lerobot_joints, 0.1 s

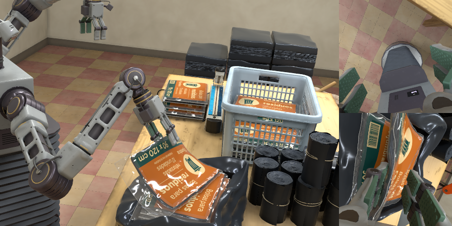R joints -36 68 81 117 57 -113 -48, 343 -706 1042, 34 -48 -81, 47 -67 58, 35. L joints 138 13 -90 74 -46 111 -111, 428 -34 1224, 0 0 -100, 0 -100 0, 112. Torso joints 157. Camera -542 -1803 1713, 58 72 -38, 80 -60 8
{"right_j1.pos": -35.5, "right_j2.pos": 67.6, "right_j3.pos": 80.8, "right_j4.pos": 116.9, "right_j5.pos": 57.4, "right_j6.pos": -113.0, "right_j7.pos": -48.2, "right_grip.pos": 31, "left_j1.pos": 138.0, "left_j2.pos": 12.7, "left_j3.pos": -90.3, "left_j4.pos": 73.5, "left_j5.pos": -45.9, "left_j6.pos": 111.0, "left_j7.pos": -110.6, "left_grip.pos": 100, "t1.pos": 157.2}

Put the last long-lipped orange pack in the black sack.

{"right_j1.pos": -35.1, "right_j2.pos": 71.3, "right_j3.pos": 80.3, "right_j4.pos": 115.0, "right_j5.pos": 58.6, "right_j6.pos": -113.6, "right_j7.pos": -46.3, "right_grip.pos": 31, "left_j1.pos": 138.1, "left_j2.pos": 12.6, "left_j3.pos": -90.2, "left_j4.pos": 73.4, "left_j5.pos": -45.8, "left_j6.pos": 111.1, "left_j7.pos": -110.6, "left_grip.pos": 100, "t1.pos": 156.4}
